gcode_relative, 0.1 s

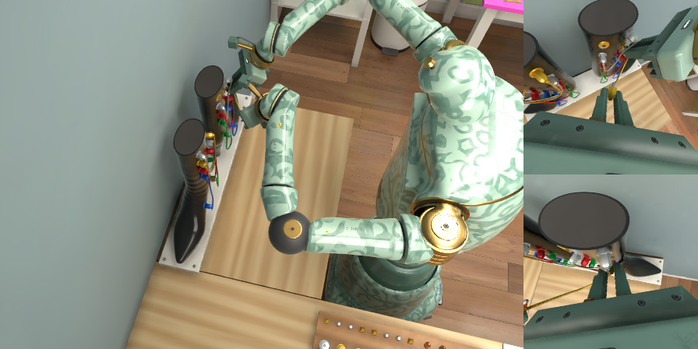R 614 -144 307, 54 21 -82, 37 -93 0, 14. L 541 -37 349, 45 -37 -82, -64 -77 -1, 12. Base. Camera 348 730 1459, 9 -47 -88, -97 -22 2

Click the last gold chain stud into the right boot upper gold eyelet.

T1 G91 G1 X0.0 Y0.0 Z0.0 A0.0 B0.0 C0.0 S28.9
T2 G91 G1 X0.0 Y0.0 Z0.0 A0.0 B0.0 C0.0 S0.0
